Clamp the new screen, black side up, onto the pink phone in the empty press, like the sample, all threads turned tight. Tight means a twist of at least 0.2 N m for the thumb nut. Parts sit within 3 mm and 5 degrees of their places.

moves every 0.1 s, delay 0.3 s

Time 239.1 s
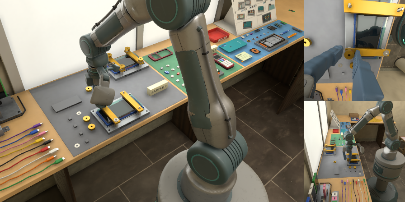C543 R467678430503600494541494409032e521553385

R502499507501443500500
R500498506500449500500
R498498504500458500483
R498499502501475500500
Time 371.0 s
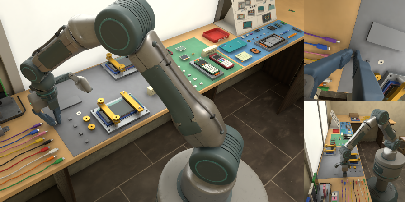C543 R426689415505600503578494562008e494568382

hold
hold
R501498500
R502497500
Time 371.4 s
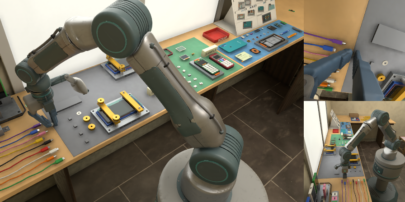C543 R424689413504600503578494562008e493569381

hold
hold
hold
R501492500
R501487500500501500518
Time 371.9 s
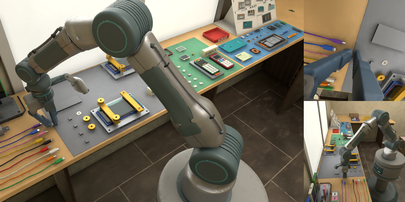C543 R424689413504600503578495562008e493568381

R501489500500504500500
R501495500501509500500
R500498499501520499500
R500498498501530498500
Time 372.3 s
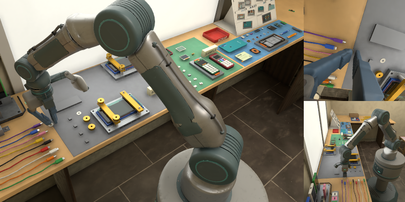C543 R424686413504600503579495561008e494567380

R500499498500536497500
R500499498500537497500
R500499499500537498500
R500499498500537498500
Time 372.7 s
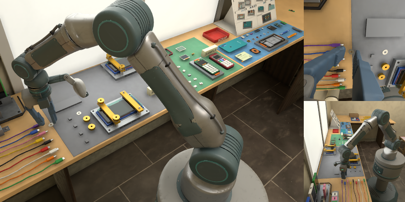C543 R424685413507600503595492531026e494568380

R500499498499538498500
R499499498499538498500
R500498498499537498500
R499498498498537499500
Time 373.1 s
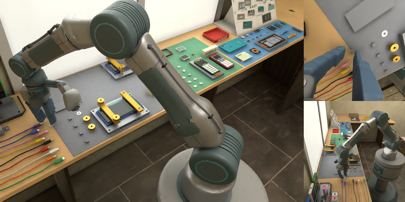C543 R424685412511599498596489475026e492570382

R499499498498537499500
R499499498498537499500
R499499497498537499500
R499498498497537499500
